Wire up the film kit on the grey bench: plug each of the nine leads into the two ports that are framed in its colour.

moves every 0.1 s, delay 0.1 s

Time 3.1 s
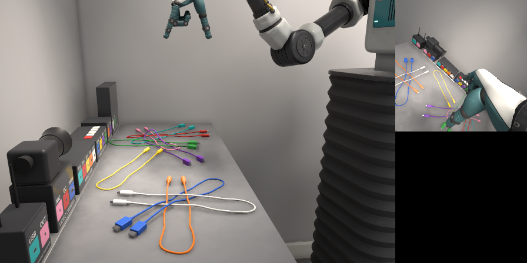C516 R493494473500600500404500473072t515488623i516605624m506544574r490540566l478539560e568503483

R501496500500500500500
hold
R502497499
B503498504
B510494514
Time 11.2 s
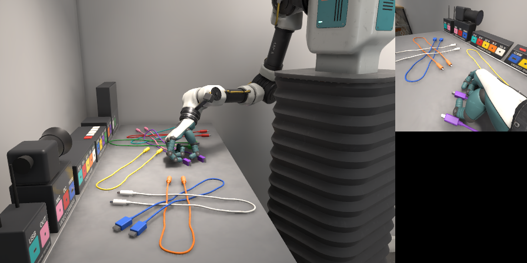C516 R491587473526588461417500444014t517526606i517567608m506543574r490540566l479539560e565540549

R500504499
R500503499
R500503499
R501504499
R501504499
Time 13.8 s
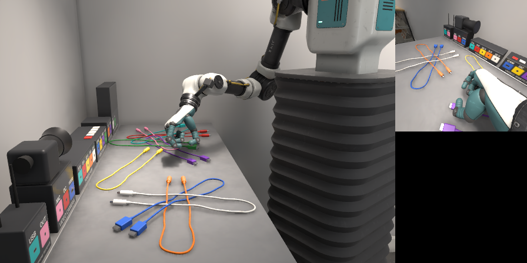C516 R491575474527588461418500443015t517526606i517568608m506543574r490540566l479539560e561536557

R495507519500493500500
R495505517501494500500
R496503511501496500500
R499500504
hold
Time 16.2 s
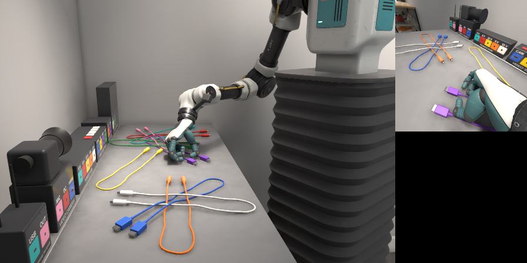C516 R491588479530588464424500435015t517526606i517568608m506543574r490540566l479539560e560536557

R501503499
R500499499
hold
R501499499t499500500
hold
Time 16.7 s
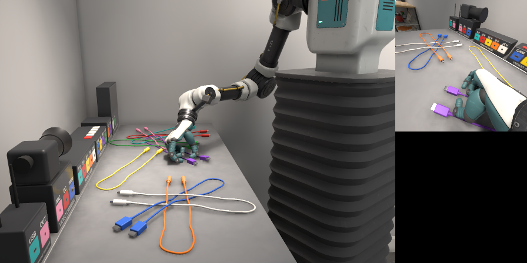C516 R491589479530588464424500435015t518526606i517568608m506543574r490540566l479539560e560536557

hold
hold
hold
R500500499
R501502499
R501504499
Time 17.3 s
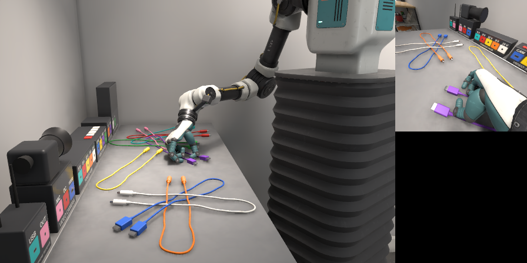C516 R491589479530588464424500435014t517526606i517568608m506543574r490540566l479539560e561536557

R500499499
hold
hold
R501499499
Rt500501501
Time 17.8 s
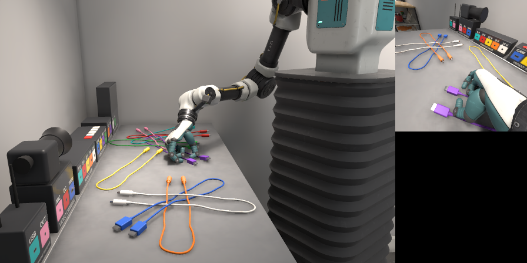C516 R491589479531588464424500435015t517526606i517568608m506543574r490540566l479539560e560536557

hold
R501499498
R503499496500500501500
R504498494
R505498493
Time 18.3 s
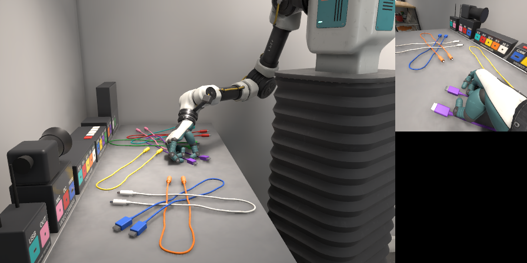C516 R492589478530589464424500435014t517527607i517568608m506543574r490540566l479539560e562536556

R505499493t500499500
R505500494
R504501495t500504499i500495500
hold
R501501498t500505500i500495500
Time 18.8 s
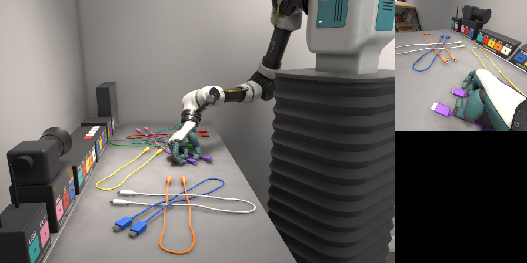C516 R494589476530589464424500435012t517528606i517566608m506543574r490540566l479539560e564538554

Rt500503500i501495500
Ri501495500
Rt500502500i501495500
Ri500499500
Rt500504498i500495497m500500499r500500499l500500499
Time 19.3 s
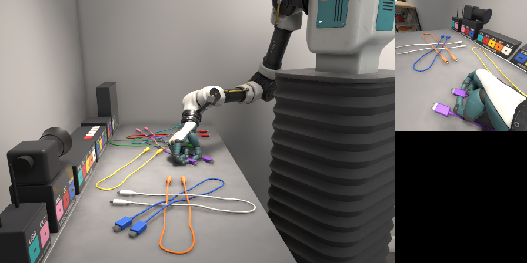C516 R494589476530589464424499435005t518531606i519560608m506543574r490540566l479539560e564538554

Rt501509496i502491495m500500497r500500497l500500497
Rt501512494i503487493
Rm500500497r500500497l501500497
Rt501513494i501486492m500500497r500500497l501501497
Ri498486492m500500497
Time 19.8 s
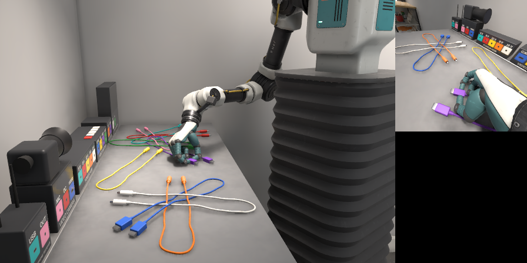C516 R494589476530589464424500435003t518533606i524559608m506543571r490540562l479539556e564538553

Rm500500497r500500497l500500498
Rm500500497r500501497l500500498
R500498500
R500495499m500500497r500501498l500501498
R500488499t501511494i503487493m500500497r500501498
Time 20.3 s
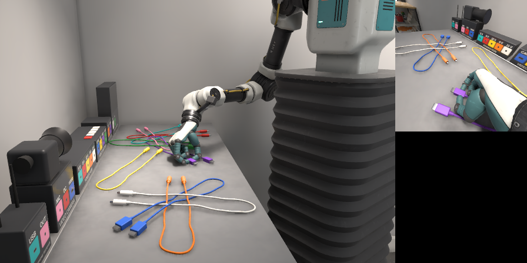C516 R494589476530589464424500435004t518533607i518559608m506544566r490541558l479540553e564538554

R501482499t500507496i502491495l500501498
R501479499t500505497i500493496m500501498l500501499
R501480499i498493496r499501499
R500485499
R500490499r499501499
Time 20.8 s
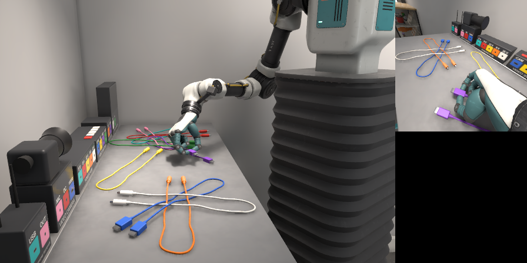C516 R494580476530589464424499435004t518533606i518559608m506544563r490542556l478541551e562535558

hold
hold
hold
hold
R496494501500504500500
R491488503500510500500
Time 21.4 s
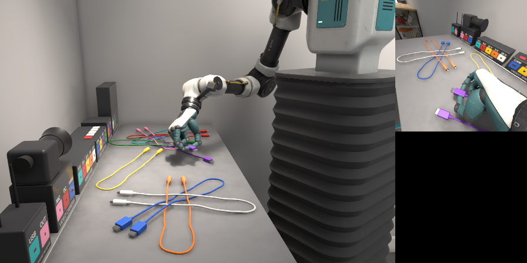C516 R494578476530588464423500436004t518533606i518559608m506545563r489542556l478541551e561535559

R483484507500518500500
R475482510500526501500
R467485513500534501500t501506497i502491496r500501500
R462491515500540501500t500508496i502490495
R459494515500542501500t500509496i502489494
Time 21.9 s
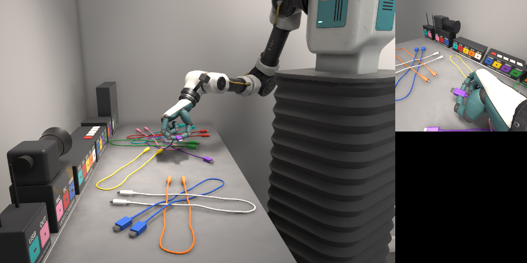C516 R480571481510588454403499476004t519533607i518559609m506545563r490543556l478541551e564536557

R457495516501544501500t500511495i502488493
R456496516501545501500t501512494i503487492
R457496516501544501500t501514493i503485491
R457495515501544501500
R456495515501545501500i499485491
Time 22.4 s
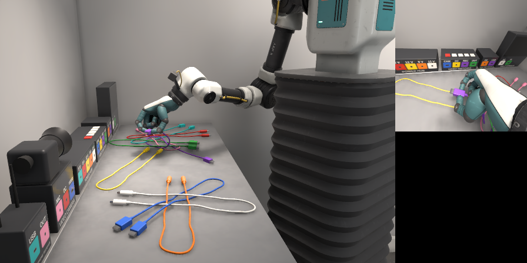C516 R456569491474588461415498553004t518533606i522558609m506545563r490543556l478541551e557544532

R456495515501545500500
R459496514501543500500
R467501512502537500500
R479509509502528500500
R492519506501516500500
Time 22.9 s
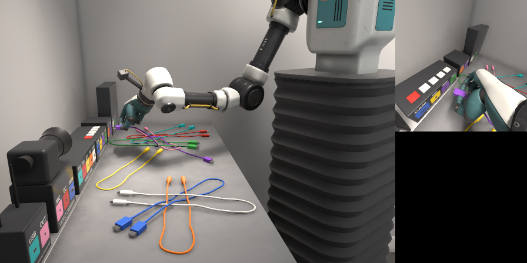C516 R433570500454589493478496597004t518533607i519559609m506545563r490543556l478541551e535537509

R501525504500507500500t502513493i502486491
R505524502t502508495i501490494m500501499r500500499
R504516500t501507496i500492495
R503508499t501507497
R501501499
